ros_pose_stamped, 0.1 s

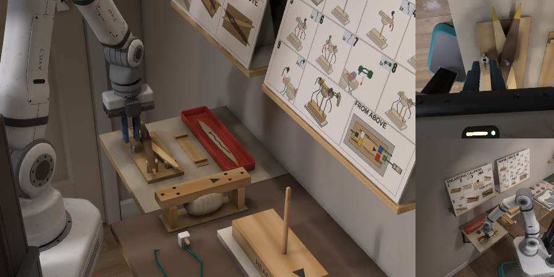R 393 -140 915, -1 0 -100, 49 -87 0, 15. Base. Camera -977 -483 1802, 84 10 -54, 11 -99 -1
pose: {position: {x: 0.3930, y: -0.1396, z: 0.9145}, orientation: {x: 0.967, y: 0.254, z: -0.006, w: 0.000}}
gripper: {position: 0.0154}
base: {forward: 0.0000, left: 0.0000, turn_left: 0.000}

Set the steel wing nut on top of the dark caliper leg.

pose: {position: {x: 0.3931, y: -0.1397, z: 0.9103}, orientation: {x: 0.967, y: 0.254, z: -0.004, w: -0.004}}
base: {forward: 0.0001, left: 0.0000, turn_left: 0.000}
